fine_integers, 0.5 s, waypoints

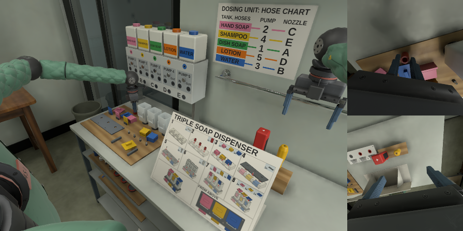R 813 -403 351, 0 0 -100, 0 -100 0, 110. L 800 482 43, 0 0 -100, -50 -87 0, 26. Base. Camera 163 -458 669, 62 58 -52, 68 -73 0
81287,-40263,35115,31398,-10,-29,11000,79952,48219,4331,-30344,8070,50,2637,0,0,0

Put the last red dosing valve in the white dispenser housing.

81308,-40267,35086,31397,-12,-31,11000,79578,47766,6296,-30356,8033,43,37,-1,-68,0
